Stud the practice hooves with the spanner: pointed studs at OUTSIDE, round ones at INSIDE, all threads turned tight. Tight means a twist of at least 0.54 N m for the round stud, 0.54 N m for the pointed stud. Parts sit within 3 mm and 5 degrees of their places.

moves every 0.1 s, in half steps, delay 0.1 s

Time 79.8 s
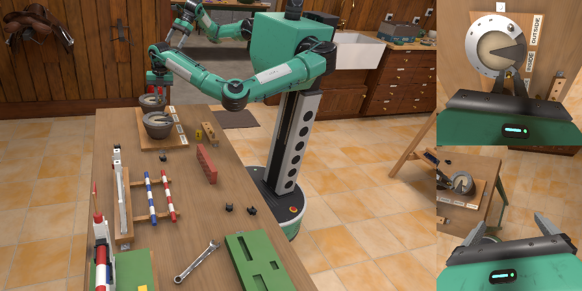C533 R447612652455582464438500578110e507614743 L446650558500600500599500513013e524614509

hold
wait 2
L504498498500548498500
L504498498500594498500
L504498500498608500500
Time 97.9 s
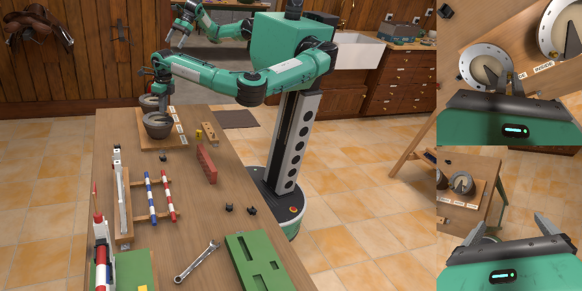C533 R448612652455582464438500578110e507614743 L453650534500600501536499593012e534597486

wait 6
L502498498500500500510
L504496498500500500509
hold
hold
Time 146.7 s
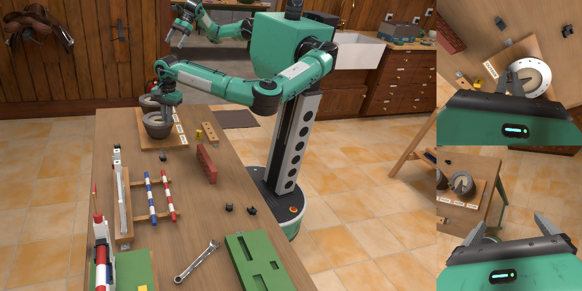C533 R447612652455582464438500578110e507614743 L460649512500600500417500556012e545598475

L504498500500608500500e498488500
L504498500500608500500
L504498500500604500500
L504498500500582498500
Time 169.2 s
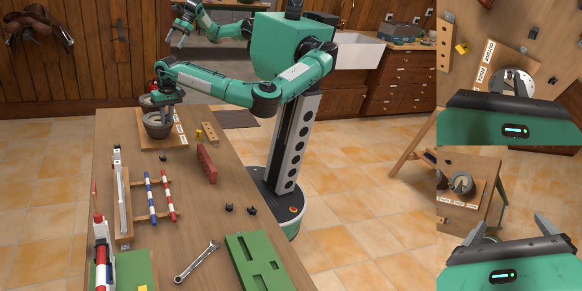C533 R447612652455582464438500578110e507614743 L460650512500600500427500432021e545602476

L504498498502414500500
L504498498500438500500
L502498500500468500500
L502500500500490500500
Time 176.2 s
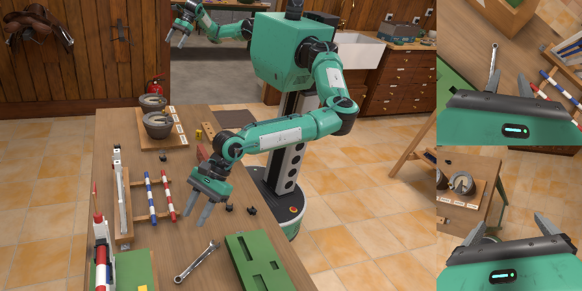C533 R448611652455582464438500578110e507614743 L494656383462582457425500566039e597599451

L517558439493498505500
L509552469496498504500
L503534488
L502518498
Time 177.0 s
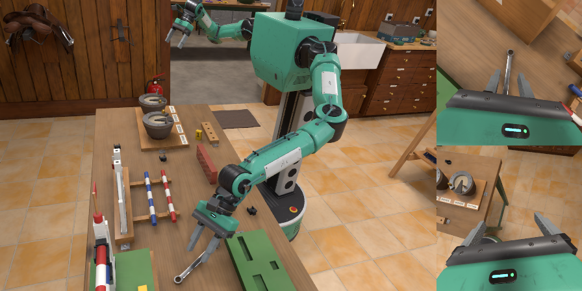C533 R448611652455582464438500578110e507614743 L497669373460579453424500565039e592606453

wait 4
L500498502
hold
hold
hold
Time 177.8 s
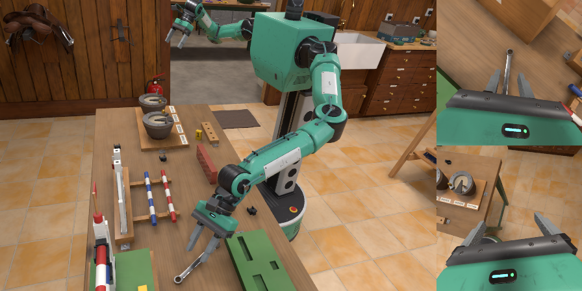C533 R448611652455582464438500578110e507614743 L497669373460579453424500565039e592606453

L504500502
L506504503
L508506503
L508508501500498500500
L506508501
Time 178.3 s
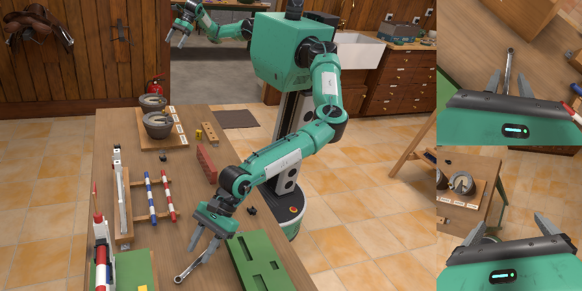C533 R448611652455582464438500578110e507614743 L498671373461579453424500565039e593606453

L504508502
L502508502
L500508502
L500506502
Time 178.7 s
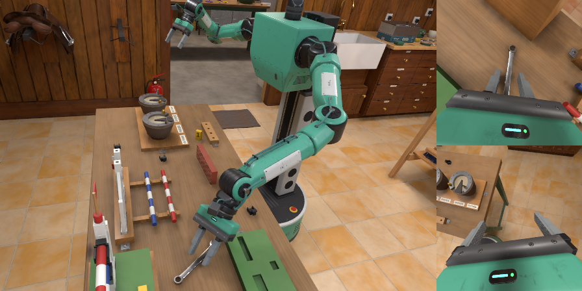C533 R448611652455582464438500578110e507614743 L498673373461579453423500564039e592608453

L502506500
L502508500
L502508502
L502508502
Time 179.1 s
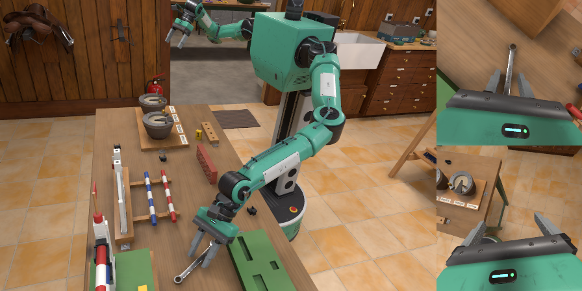C533 R448611652455582464438500578110e507614743 L498675373461579453423500564039e592609454

L502508502e490500503
L502498502e494502501
hold
hold
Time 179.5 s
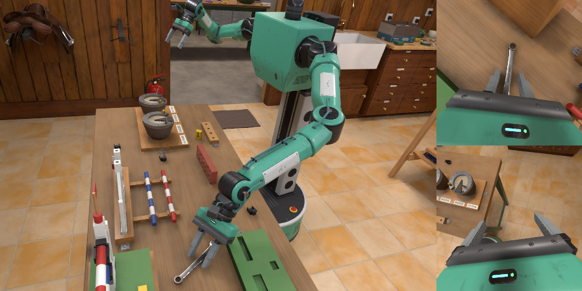C533 R448612652455582464438500578110e507614743 L498675373461579453423500564039e592609454

hold
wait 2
L504498500500500500461
hold
hold
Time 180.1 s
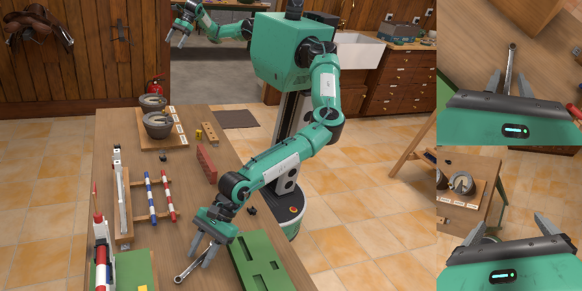C533 R448611652455582464438500578110e507614743 L498675373461579453423500564025e592609454

hold
hold
hold
L500476504
L499452508
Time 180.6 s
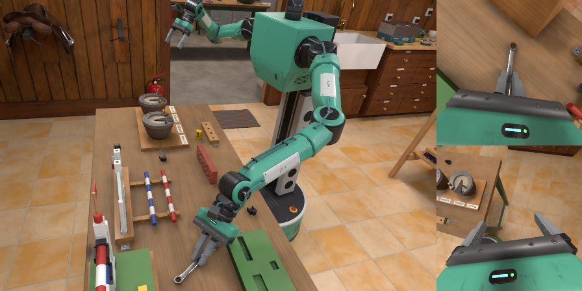C533 R448611652455582464438500578110e507614743 L498675373461579453423501564013e592608453

L495420524
L491398543500502502500
L485400567500506500500
L476416586500508500500
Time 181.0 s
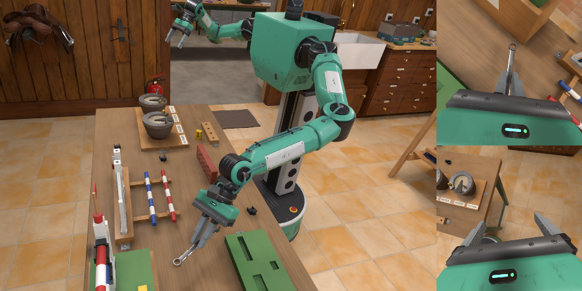C533 R448611652455582464438500578110e507614743 L496657380460579453424500565013e600600451

L471434599500510500500
L470450607500510500500e512482497
L467460613502512500500e504486498
L467470617502512500500e492492499
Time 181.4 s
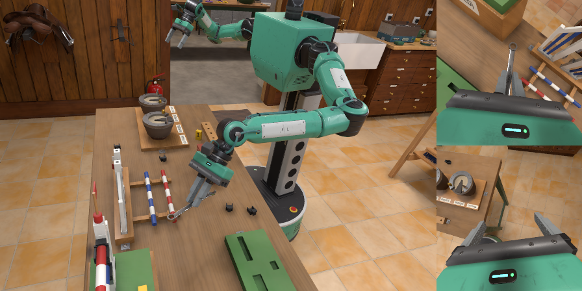C533 R448611652455582464438500578110e507614743 L490644402457579456429501570013e604596450

L467478617500512500500e486498500
L467482617500514500500e478500502
L467488619502514500500e472502503
L467490619500514500500e465504504
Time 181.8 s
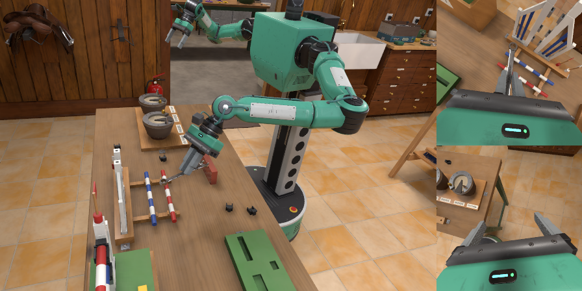C533 R448611652455582464438500578110e507614743 L482639428453579461436500577013e601596450

L467494619500512500500e461506506
L467496617500512500500e457508507
L467498619502514500500e449508510
L467498617502514500500e446510512
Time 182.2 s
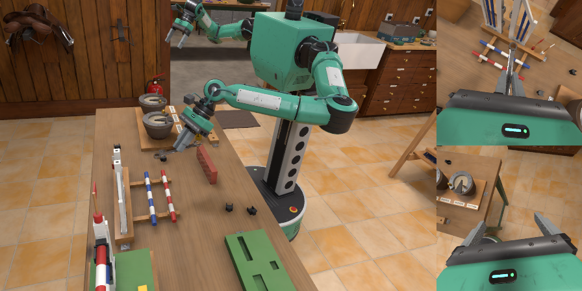C533 R448611652455582464438500578110e507614743 L475639454449579465444501583013e592597452

L465496617500512500500e438506515
L465496617500512500500
L463496617500512502500
L463500617500510500500
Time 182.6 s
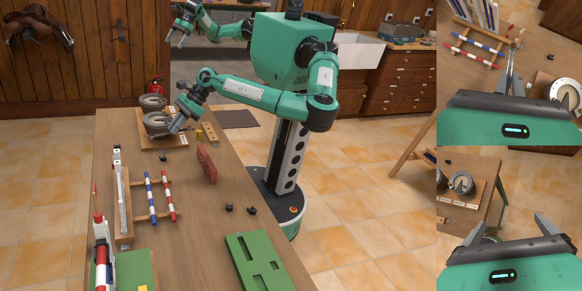C533 R448611652455582464438500578110e507614743 L466638480446579470452500588013e577599456

L459500616500510500500
L458498610502510500500
L462500588
L467500561500502502500
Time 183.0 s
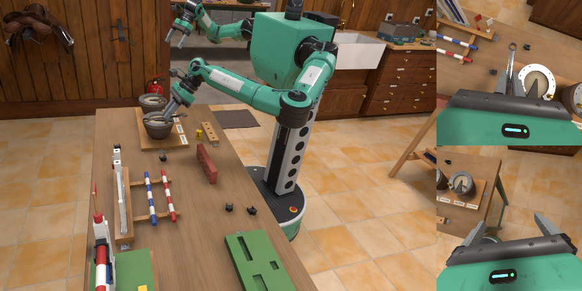C533 R447612652455582464438500578110e507614743 L457639505444579475459500591013e560601464

L476500532
L485500510
L494500499
L500498498
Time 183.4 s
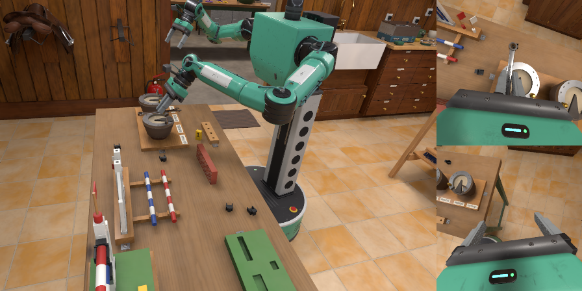C533 R447612652455582464438500578110e507614743 L452639512444579475459500591013e555601468

L502498498
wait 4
L502498496
hold
hold
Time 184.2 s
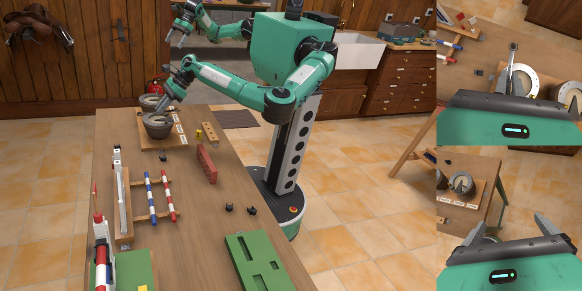C533 R447612652455582464438500578110e507614743 L451639511444579475459500591013e556601467

hold
L482498482
L460498461
L442504443
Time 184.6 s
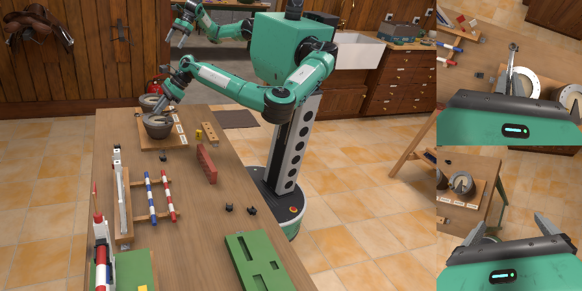C533 R448611652455582464438500578110e507614743 L447639507444579475459500591013e554601468

L435512436500500500500
L456526457
L487536487500498500500
L506530501
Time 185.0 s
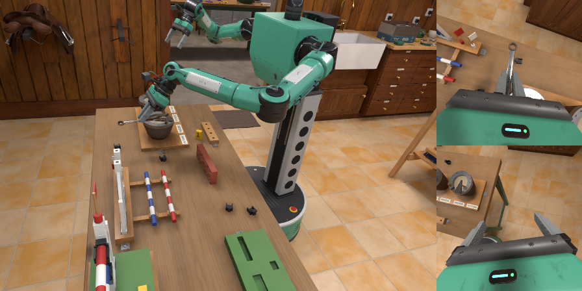C533 R447612652455582464438500578110e507614743 L437645498445579475458500591013e551603471

L509516505
L508506503
L504502500
L504500500
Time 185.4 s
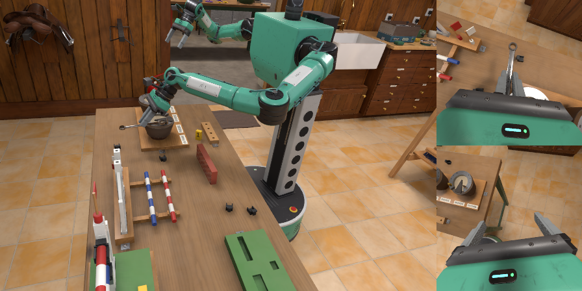C533 R448612652455582464438500578110e507614743 L438648499445579474458500591013e552604471

hold
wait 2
L504498500
L506500503
L509502505
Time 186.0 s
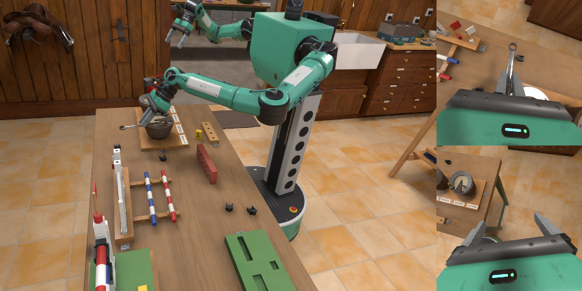C533 R447612652455582464438500578110e507614743 L438648499445579474458500591013e552605471

L511502505
L511502505
L509500507
L513500509
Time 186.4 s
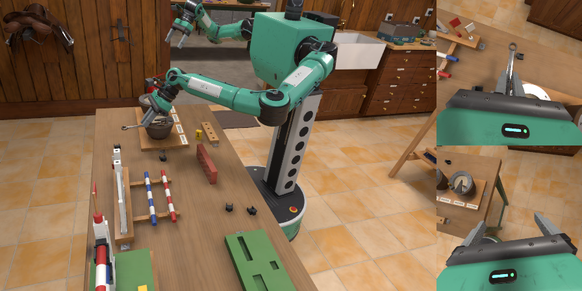C533 R447612652455582464438500578110e507614743 L439649500444579474458500591013e552605471

L517498510
L513496506
L511498505
L508498503
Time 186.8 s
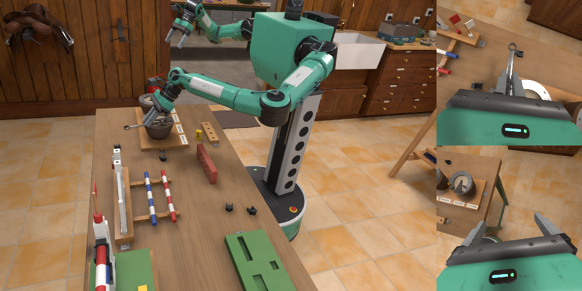C533 R448612652455582464438500578110e507614743 L441649503445579474458500591013e553606470

hold
hold
hold
L501498510500512500500
